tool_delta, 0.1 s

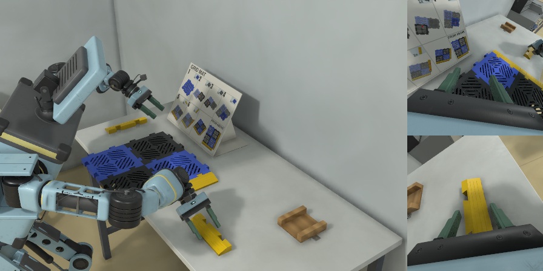R -12 1153 1297, 52 67 -53, -83 23 -51, 66. L -222 987 1864, 76 57 -31, -38 1 -93, 66. Base. Camera 1978, -1 51 86, 100 3 0

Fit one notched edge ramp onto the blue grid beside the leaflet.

R500500501499500501500 L500500500
